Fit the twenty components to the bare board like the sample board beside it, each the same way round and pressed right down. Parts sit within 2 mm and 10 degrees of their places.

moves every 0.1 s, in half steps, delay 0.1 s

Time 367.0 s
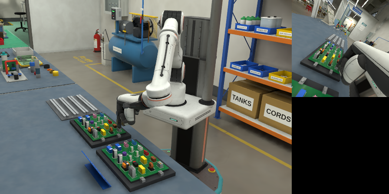C520 R478637536473594521451468581000t530563614i524569677m509562605r486557593l468555584e531533585

R498526505i500497499
hold
hold
R499510507i500496499
R499496507
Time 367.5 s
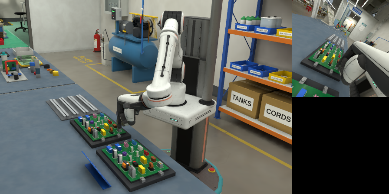C520 R478637536473594521451468581000t530563614i524569677m509562605r486557593l468555584e531534585

R498492508i500496499
R495490512
R485492527i500501500
R476494543
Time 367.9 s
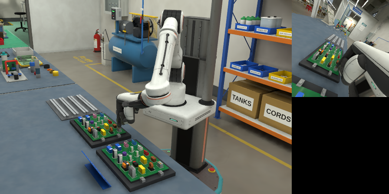C520 R477635538474594521451468581000t530562614i525565676m509562605r486557593l468555584e531532588

R466496561500500500500
R460498576
R455500583
R455498583
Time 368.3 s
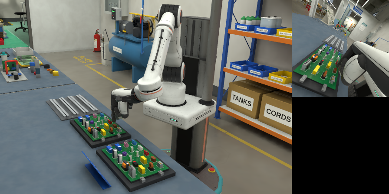C520 R468635553474594521450469581000t530562614i525565676m509562605r486557593l468555584e529526598

R461498568
R473498550
R485500529
R491500517
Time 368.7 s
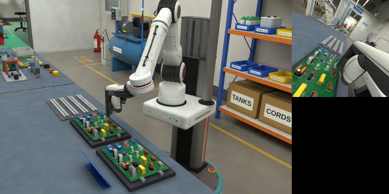C520 R462635564474594520450469581000t530562614i525565676m509562605r486557593l468555584e528523605

R497506506
R499512503
R501512502
R501508502
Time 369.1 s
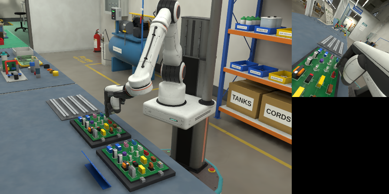C520 R461638565474594521451468581000t530562614i525565676m509562605r486557593l468555584e527523603

R500508500
R500514500i499503501
R500520500i499504501
R499524503i499504501
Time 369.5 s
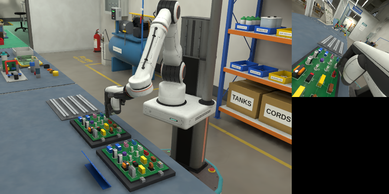C520 R462638565473594521451468581000t530562614i525566676m509562605r486557593l468555584e527523603

R498526504i499504502
Ri499505502
Ri499504501
Ri500501500
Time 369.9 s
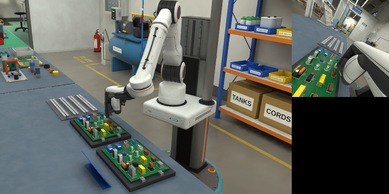C520 R462638564472594521451468581000t530562614i524569677m509562605r486557593l468555584e527523603

R497524506
R498512508
R499498507i500499500
R497488506
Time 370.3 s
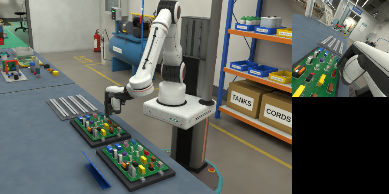C520 R462637565473594521451468581000t530562614i524568677m509562605r486557593l468555584e527523603

R492482502i500499500
R477482497i500499500
R457488492
R433494487
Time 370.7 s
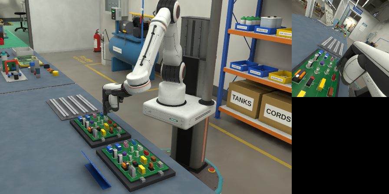C520 R457634564474594521451468581000t530562614i525567677m509562605r486557593l468555584e526523604

R417498483
R414500482
R417500483
R435498486
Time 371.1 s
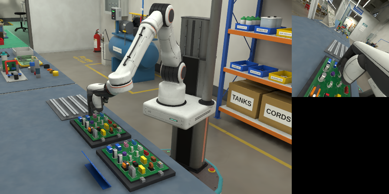C520 R439634560475594522451468581000t530562614i525567676m509562605r486557593l468555584e518528598

R454498492
R475500496
R490502499
R500502500
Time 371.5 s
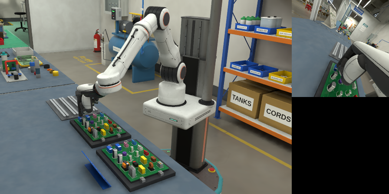C520 R432635558475594521451468581000t530562614i525567676m509562605r486557593l468555584e514530596

hold
R501504502
R500506500
R501508502
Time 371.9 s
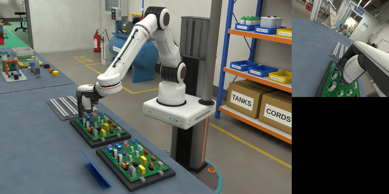C520 R432636558474594521451468581000t530562614i525567676m509562605r486557593l468555584e514531596

R501506502
R501510502
R499514503
R499520503i500501500
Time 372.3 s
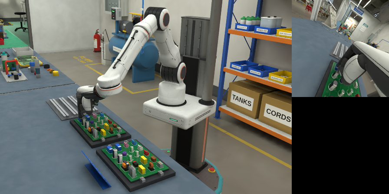C520 R432637558474594521451468581000t530562614i524567677m509562605r486557593l468555584e514531595

R499526503
Ri500502501
Ri499504501
hold
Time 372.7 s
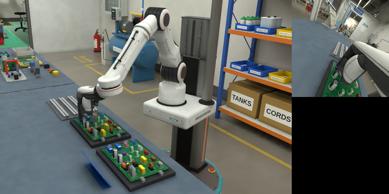C520 R432637558473594521451468581000t530562614i524568677m509562605r486557593l468555584e514531595

Ri500502501
R498522505i499504501
R498510505i499503501
R498496505i500502501
R498488505499498498500
R499484507499494498500
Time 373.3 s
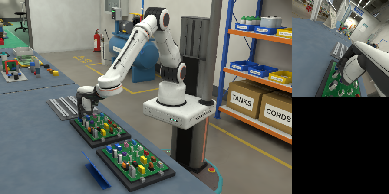C520 R432636558474594521451468581000t530562614i524569677m509562605r486557593l468555584e514530596

R499472514498484497500i500499500
R498464524495470496500i500498499
R495466535494454494500
R492478543495440491500
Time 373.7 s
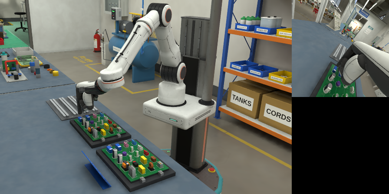C520 R431631561474595515436471572000t530562614i525566676m509562605r486557593l468555584e521522609

R490488547496434489500
R491492549498432488500i500502501
R491496549499432489500
R492498546499434489500
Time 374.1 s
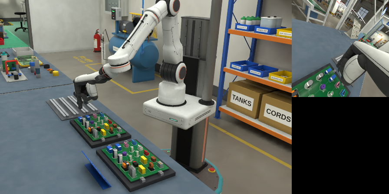C520 R430629570480598501408480533000t530562614i525565676m509562605r486557593l468555584e533515631

R491498542500438488500i499502501
R493496532501450493500
R494494522501468497500
R496496514502480499500
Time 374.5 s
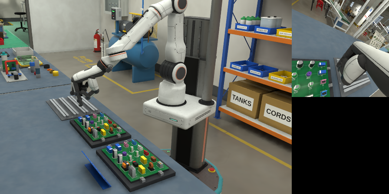C520 R429629577488599495401488493000t530562614i524568677m509562605r486557593l468555584e540514639

R497498511501484497500
R498500513501486497500
R497498511501486497500
R497498511501484497500
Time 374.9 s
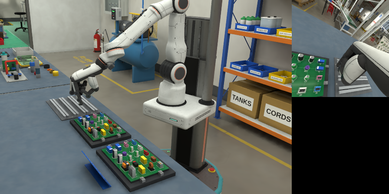C520 R428629579491599495402490481000t530563614i524568677m509562605r486557593l468555584e541514640

R497500511501484497500
R497500511501484497500
R497498511501484497500
R497498511502484499500
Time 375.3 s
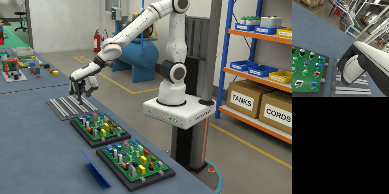C520 R428629581494600494405492469000t530563614i524568677m509562605r486557593l468555584e541514640

R497500511502484499500
R497500511502484496500
R497498511502482496500
R499498510502480499500
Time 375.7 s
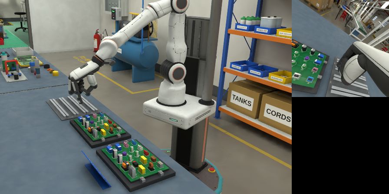C520 R427629584496600495410495458000t530563614i524568677m509562605r486557593l468555584e540514640

R497498511502482499500
R497500511501482497500
R499500510501482497500
R499500510502482496500
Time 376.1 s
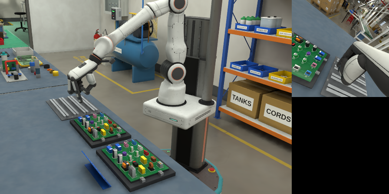C520 R427629586498600496416496445000t530563614i524568677m509562605r486557593l468555584e538514639

R498498513503478498500
R495498519505468497500
R494500522504464495500
R495500516502474496500
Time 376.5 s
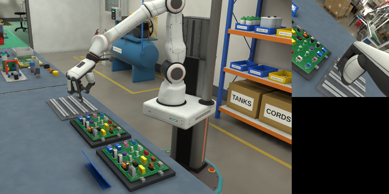C520 R426629589501600499429500429000t530563614i524568677m509562605r486557593l468555584e532514638

R498500508502488499500
hold
hold
hold
